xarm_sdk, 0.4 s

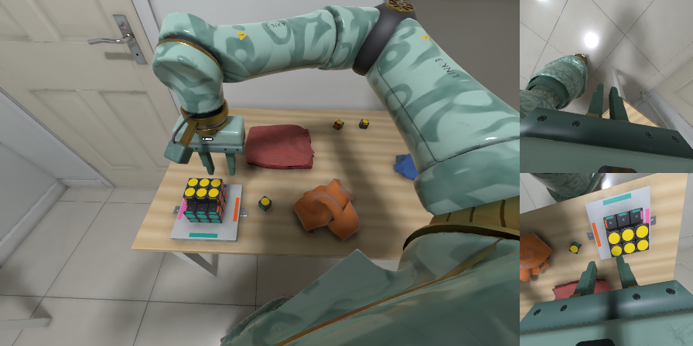R 453 -85 157, 1 0 -100, 53 85 0, 36. L 373 311 183, -1 0 -100, 100 -8 -1, 12. Base. Head -30 52. Camera 202 -37 451, 53 -31 -79, -50 -87 0
right.set_servo_cartesian([452.9, -84.5, 157.0, 179.8, 0.2, 148.0])
right.set_gripper_position(278)
left.set_servo_cartesian([372.9, 311.4, 182.6, -179.5, -0.1, 85.4])
left.set_gripper_position(92)
base.move(0.0, 0.0, 0.0)
head.move(-29.9, 52.1)

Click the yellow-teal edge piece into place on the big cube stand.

right.set_servo_cartesian([457.4, -156.4, 147.5, 179.5, -1.5, 126.2])
left.set_servo_cartesian([372.9, 311.3, 182.5, -179.5, -0.1, 85.4])
base.move(-0.1, 0.0, 0.0)
